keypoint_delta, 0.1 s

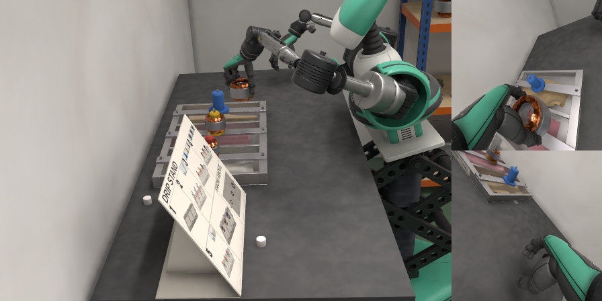R 189 760 2182, -1 100 2, -95 -1 -31, 42, tips 15 18 124, 23 76 126, 6 76 125, -10 40 66, -21 39 60. L 5 657 1706, 0 100 -1, 70 -1 -71, 74, tips 15 -1 125, 23 -90 126, 6 -90 126, -10 -42 56, -22 -42 51. Base. Camera 845, -3 46 89, 100 7 0

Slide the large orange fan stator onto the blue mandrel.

R501499500504501501496500498t500500500i500500500m500500500r499500500l501500500 L483492536489501512510500490t502455494i498523499m501524495r500501500l501501500
